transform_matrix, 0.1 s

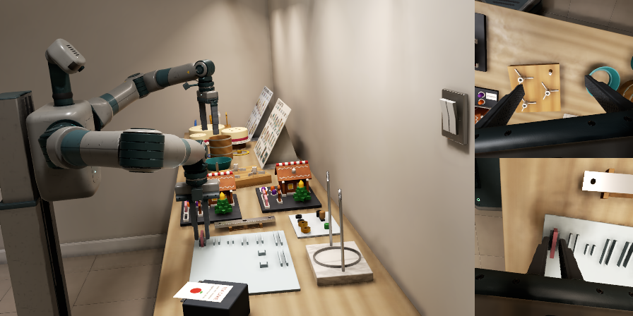R 453 -284 37, 0 0 -100, 99 -10 0, 21. L 553 450 226, 0 0 -100, -28 96 0, 128. Base. Camera 411 -1873 643, 10 97 -23, 99 -13 -8
right matrix: 0.101 0.995 -0.004 0.453 0.995 -0.101 -0.004 -0.284 -0.004 -0.004 -1.000 0.037; gripper: 0.021
left matrix: -0.961 -0.278 -0.002 0.553 -0.278 0.961 -0.003 0.450 0.003 -0.002 -1.000 0.226; gripper: 0.128
base: 0.000 0.000 0.000

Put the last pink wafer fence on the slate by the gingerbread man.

right matrix: 0.101 0.995 -0.002 0.453 0.995 -0.101 -0.002 -0.283 -0.003 -0.002 -1.000 0.035
base: 0.000 0.000 0.001
